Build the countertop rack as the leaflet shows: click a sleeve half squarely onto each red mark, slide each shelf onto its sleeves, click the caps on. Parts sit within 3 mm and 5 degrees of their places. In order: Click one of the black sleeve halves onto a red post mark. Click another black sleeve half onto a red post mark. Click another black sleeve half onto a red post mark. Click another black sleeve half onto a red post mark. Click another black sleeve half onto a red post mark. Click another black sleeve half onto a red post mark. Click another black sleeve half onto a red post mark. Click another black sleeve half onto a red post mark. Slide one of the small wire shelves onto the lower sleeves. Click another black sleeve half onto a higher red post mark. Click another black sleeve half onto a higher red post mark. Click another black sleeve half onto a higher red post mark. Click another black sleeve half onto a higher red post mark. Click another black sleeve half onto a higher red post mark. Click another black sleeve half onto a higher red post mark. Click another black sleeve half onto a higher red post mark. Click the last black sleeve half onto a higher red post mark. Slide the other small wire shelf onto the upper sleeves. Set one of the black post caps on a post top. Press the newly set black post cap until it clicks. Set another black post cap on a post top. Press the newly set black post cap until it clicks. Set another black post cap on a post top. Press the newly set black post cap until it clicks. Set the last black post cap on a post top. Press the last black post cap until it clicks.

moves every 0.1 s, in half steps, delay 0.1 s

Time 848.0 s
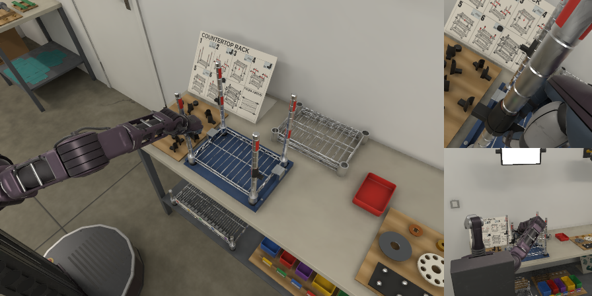C549 R461684426484597516566499575003t513528604i513551605m506537555r491535549l482535544e417617350

R508500490502500499500t498505499r500500501l500500501
Ri500496499r500500501l500500501
hold
hold
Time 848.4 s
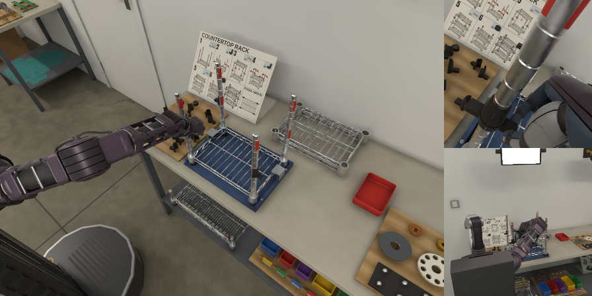C549 R462684424484597517566498575003t513529605i513552605m506537556r492535550l482534545e418619348

R517492482t499502499i500497499
R531484468501498497500t500499500i501500500
R531480459501494494500t500498500i500502500
R514480460503488491500t501491500i500507500m500500502r500500501l500500501
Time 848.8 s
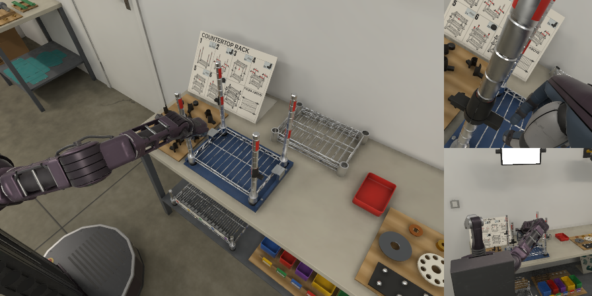C549 R467682419485597517565497576003t513529604i514552605m506537556r492535550l482534546e419621344

R501478457506482484500t500492500i499506500m500499503r500500502l500499502
R495480451507476478500m500499503l501499502
R489484445508474476500m499500504r500500502l501499502
R485488443507474474500m499500502
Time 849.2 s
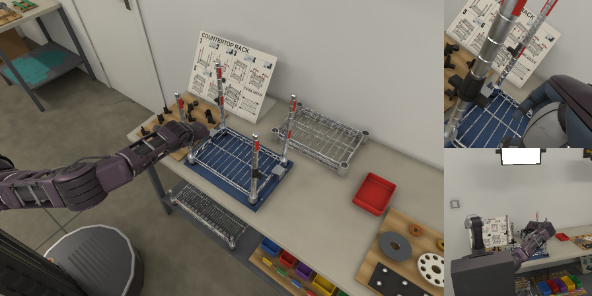C549 R467679411494598520553487583013t513521604i513557605m506536560r492535552l482533548e418624334

R477490443508474471500m500500502r500500502l500500502
R473494444505474471500m500500501
R464504452502476470500
R456512464500478471500r500499501
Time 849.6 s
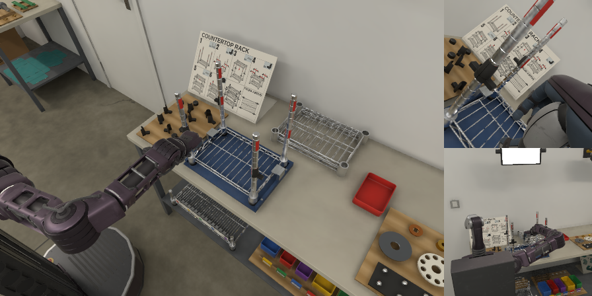C549 R464677399510596524534474590014t513521604i513558605m505536562r492535554l482533550e415635316

R450522478501482468500e473700470
R448532486502488466500e461662485
R442538495502492463500
R439540513508492464500
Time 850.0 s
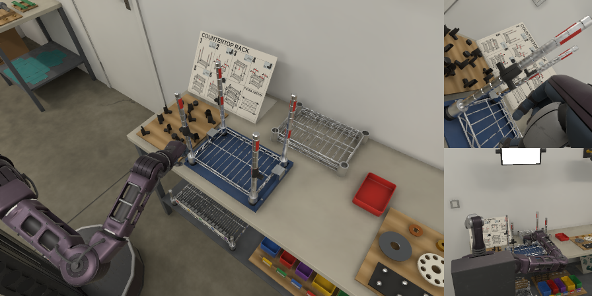C549 R455682395529592528516467593014t513521604i513558605m505536562r492534555l482533550e409668308

R442544535510494465500
R443546556512494464500
R445546576510498465500e477580539
R449544590508500468500e480594568
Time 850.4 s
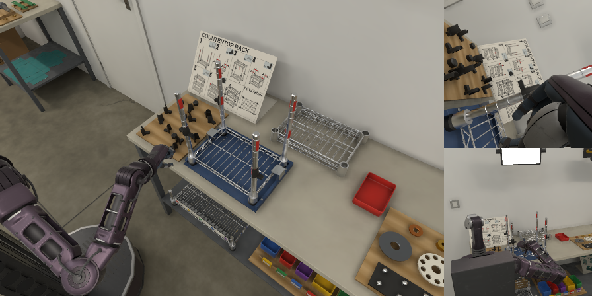C549 R444690403549579536503458591014t513521604i513558605m505536562r492534555l482533550e401685307

R455540600503504475500
R460538607498508478500
R465534608491512482500
R468534609485514488500
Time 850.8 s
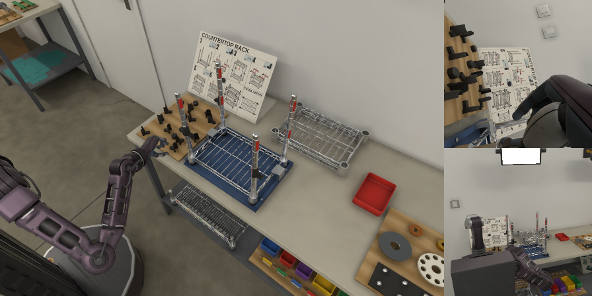C549 R436698423563569534499456590014t513521604i513558605m505536562r492534555l482533550e398703325

R470532608480514491500
R469532611477516494500
R470530612473516496500
R471530614471518500500
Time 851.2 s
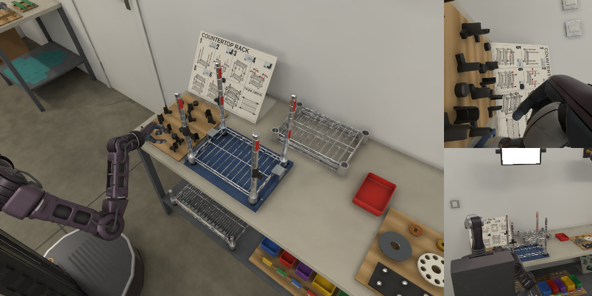C549 R430705445570569517507469595014t513521604i513558605m505536562r492534555l482533550e393712353

R474530610469518501500
R475530609468518502500
R478526595471514502500
R481520574476512504500
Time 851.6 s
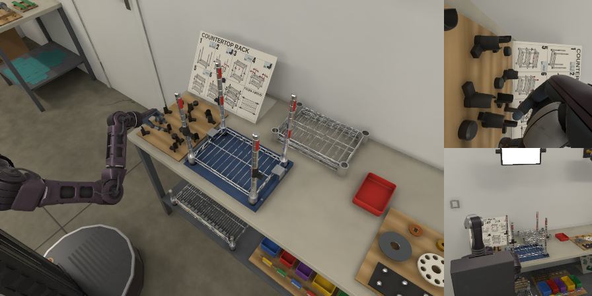C549 R425711466571571493519491598014t513521604i513558605m505536562r492534555l482533550e387709382

R488514544485508503500
R496506519
R499502503
hold
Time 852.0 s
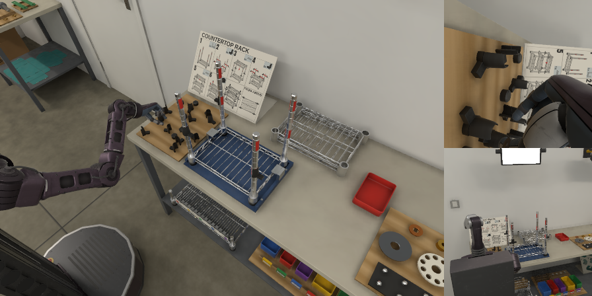C549 R423713474569570483523500597014t513521604i513558605m505536562r492534555l482533550e383702396

hold
hold
R499500498
hold
R499500498
R500500500
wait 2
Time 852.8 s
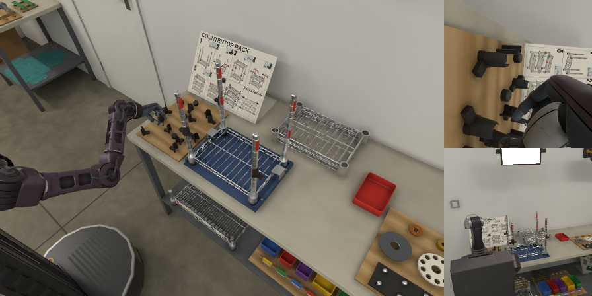C549 R424714474569571484523500597014t513521604i513558605m505536562r492534555l482533550e383702395

hold
R497524499
R496550500
R496560500
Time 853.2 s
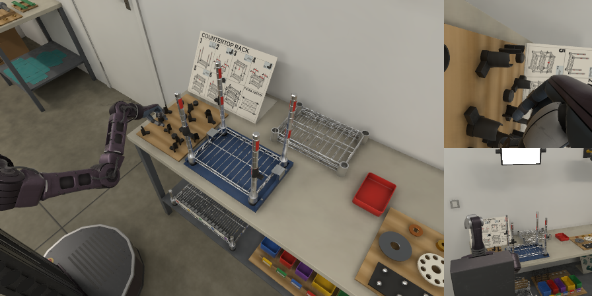C549 R424717474569571484523500597014t513521604i513558605m505536562r492534555l482533550e383703395

R496552500
R497540499
R497526499500498500500
R497512499
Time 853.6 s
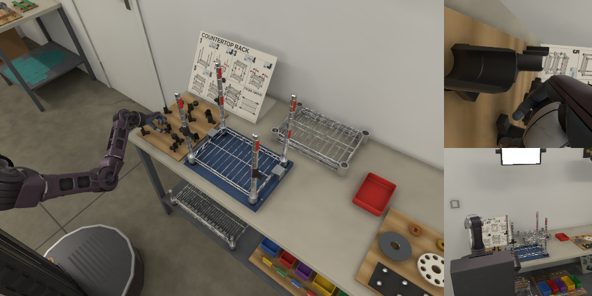C549 R423727474569570484523500597014t513521604i513558605m505536562r492534555l482533550e381705393

hold
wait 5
R497496499
hold
hold
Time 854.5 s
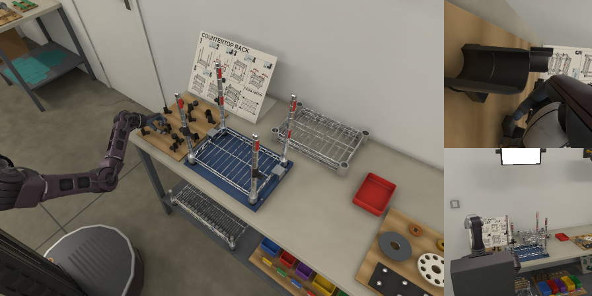C549 R423727474569571484522500597014t513521604i513558605m505536562r492534555l482533550e381706393

hold
Rt500505500i500495500
hold
Ri500495500
Rt500504500i500495500
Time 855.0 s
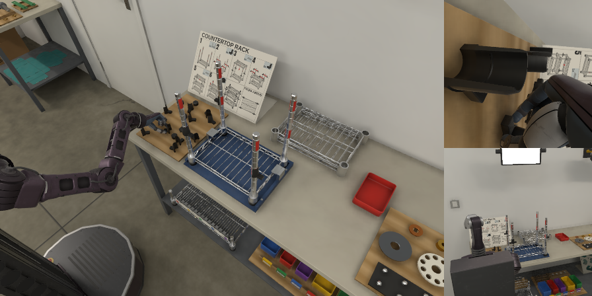C549 R423727474569571484522500597008t513525604i513554605m505536562r492534555l482533550e381706393

Rt500504500i501495500
Rt500504500i501494500
Rt500501499i500497499
Rt501506498i501493497m500500499r500500499l500500499
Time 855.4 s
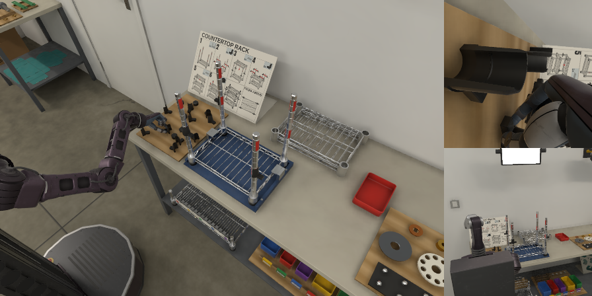C549 R423727474569571484522500597004t513527605i513551606m505536562r492534555l482533550e381706393

Rt500508497i501492496m500500497r500500497l501500498
Rt500509498
Rt501509498i501493498m500500497l501500498
Rm500500497r500500498l500500498
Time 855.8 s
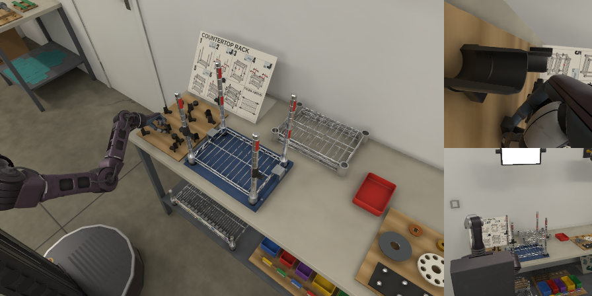C549 R423727474569571484522500597003t513527604i513550605m505536559r492534553l483533548e381706393

Rr500500498
Rt501507498i501491498m500500497r500500498l500500498
hold
R497494499m500500498r500500498l501501498
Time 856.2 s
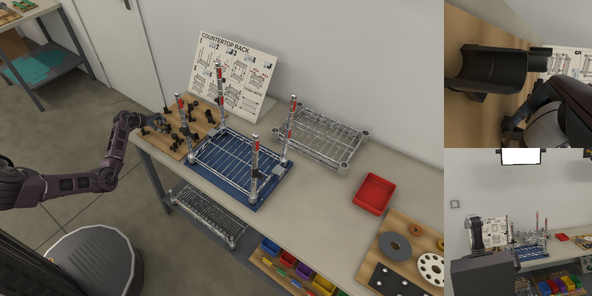C549 R423727474569571484522500597003t513528604i513550606m505537556r492534551l482533546e381706393

R499468498
R499440498t501508498m500501498r500501498l500501499
R500428496502500499500
R501430487503500498500
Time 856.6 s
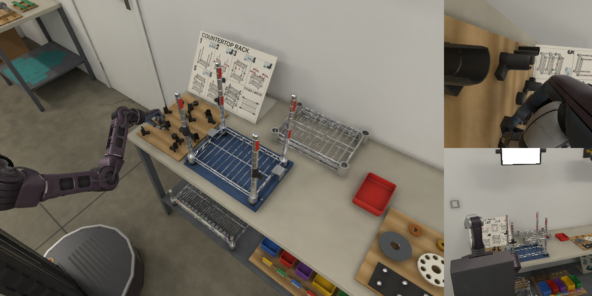C549 R423720474569571484522500597003t513527604i513549606m505537554r492534549l482534544e382705394

R506444465510502493500
R511458440517502489500
R518468414525500486500
R524470397530500483500i501492497r499501499l500501499e501554395
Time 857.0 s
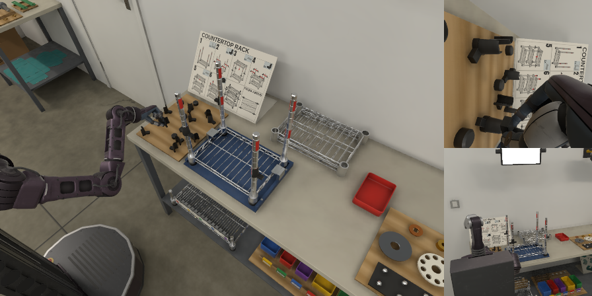C549 R425709466572568490523490597004t513527604i513549606m505538554r492534548l482534544e385706389

R528472389530500483500e494550385
R530474388527502483500
R533472388525502486500
R536472391521502489500
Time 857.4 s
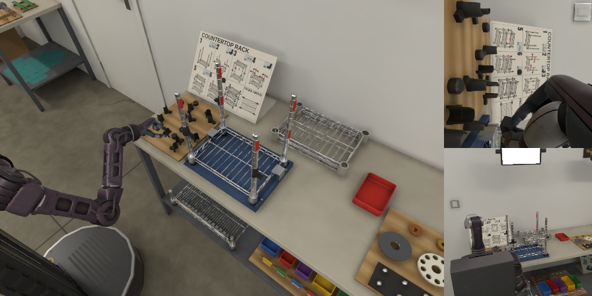C549 R432704444579561503520468593004t513527605i513549605m505538554r491535547l482535543e386715366

R543472394515502493500
R549474395509502496500
R556474402503504501500
R563474409496506505500
